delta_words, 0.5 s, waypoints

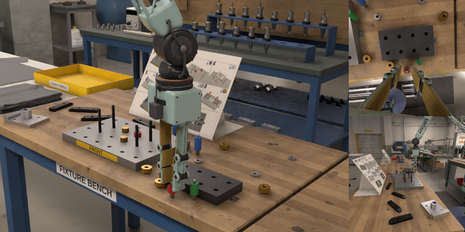R 1 528 1083, -1 100 0, 56 0 -83, 42. Camera 1436, 0 32 95, 100 -1 0

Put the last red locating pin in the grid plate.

R down 12 tipaway 0
